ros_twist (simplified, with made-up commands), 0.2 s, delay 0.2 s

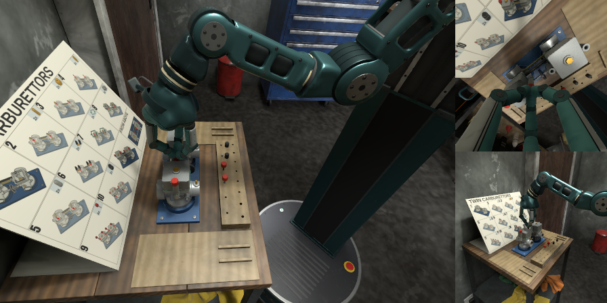R 466 -272 144, 0 0 -100, -95 31 0, 0, tips 0 -8 151, 5 3 150, -7 4 152. Base. Camera 657 40 520, -52 -46 -72, -72 69 8

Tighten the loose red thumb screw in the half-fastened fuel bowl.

twist: {linear: {x: 0.001, y: 0.000, z: 0.000}, angular: {x: 0.01, y: 0.01, z: -0.01}}
gripper: {position: 0.007}
thumb: {thumb_x: 0.000, thumb_y: 0.014, thumb_z: -0.009}
index: {index_x: -0.017, index_y: -0.010, index_z: -0.017}
middle: {middle_x: 0.019, middle_y: -0.008, middle_z: -0.019}
cmd_vel: {linear: {x: 0.000, y: 0.000}, angular: {z: 0.00}}
